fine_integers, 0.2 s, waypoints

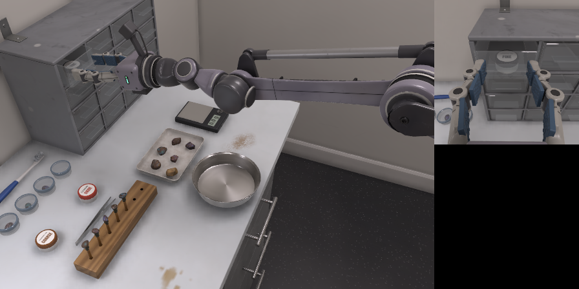R 893 -135 230, 99 0 -17, 0 -100 -1, 55. Camera 375 421 662, 28 -68 -68, -92 -38 0
89346,-13462,23009,-23920,188,-20225,5512

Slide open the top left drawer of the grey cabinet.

83762,-13475,23010,-23925,151,-20176,4695
